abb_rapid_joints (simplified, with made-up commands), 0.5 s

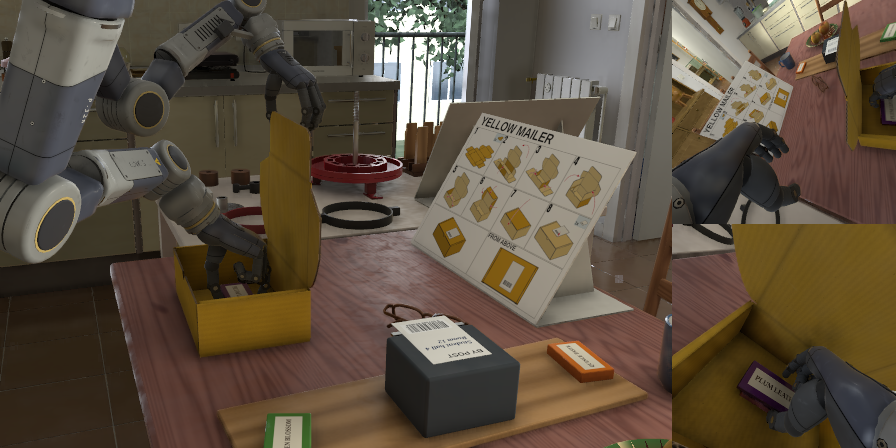R joints 46 -20 -89 81 -56 -65 70, 322 52 787, 0 0 -100, 97 -22 0, 34, tips 15 13 124, 15 80 125, 6 44 74, -10 40 66, -21 39 60. L joints 24 39 -5 80 39 -106 -64, 522 260 1005, -2 3 -100, -50 87 3, 47, tips 15 -16 124, 21 -78 125, 4 -78 125, -13 -78 122, -28 -80 110. Torso joints 682. Base. Camera -99 -899 1219, 51 81 -30, 85 -53 1
T_ROB_R: MoveAbsJ [45.8,-20.3,-88.7,81.1,-55.6,-64.6,69.7], v10, fine, tool0;
T_ROB_R: g_MoveTo 34.2;
T_ROB_R: Set_thumb [14.9,12.6,124.2];
T_ROB_R: Set_index [14.8,80.1,125.3];
T_ROB_R: Set_middle [6.2,43.6,74.3];
T_ROB_R: Set_ring [-9.5,40.2,65.9];
T_ROB_R: Set_little [-21.0,39.4,59.6];
T_ROB_L: MoveAbsJ [23.6,38.8,-4.9,79.8,39.3,-106.5,-64.0], v10, fine, tool0;
T_ROB_L: g_MoveTo 47.1;
T_ROB_L: Set_thumb [14.7,-15.8,124.1];
T_ROB_L: Set_index [21.2,-77.7,125.5];
T_ROB_L: Set_middle [4.4,-78.1,125.0];
T_ROB_L: Set_ring [-12.7,-77.9,121.6];
T_ROB_L: Set_little [-27.6,-79.7,109.7];
Set_torso [682.2];
Set_base [0.0,0.0,0.0];

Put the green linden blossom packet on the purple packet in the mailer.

T_ROB_R: MoveAbsJ [32.8,-22.0,-78.8,100.7,-53.4,-75.8,59.9], v200, fine, tool0;
T_ROB_R: g_MoveTo 35.6;
T_ROB_R: Set_thumb [14.9,11.6,124.2];
T_ROB_R: Set_index [14.8,81.1,125.3];
T_ROB_R: Set_middle [6.2,43.8,73.9];
T_ROB_R: Set_ring [-9.6,40.3,65.5];
T_ROB_R: Set_little [-21.5,39.5,59.0];
T_ROB_L: Set_thumb [14.8,-15.6,124.1];
T_ROB_L: Set_index [21.1,-77.3,125.6];
T_ROB_L: Set_middle [4.4,-78.2,125.0];
T_ROB_L: Set_ring [-12.6,-78.0,121.5];
T_ROB_L: Set_little [-27.5,-79.9,109.7];
Set_base [-0.2,0.2,0.0];
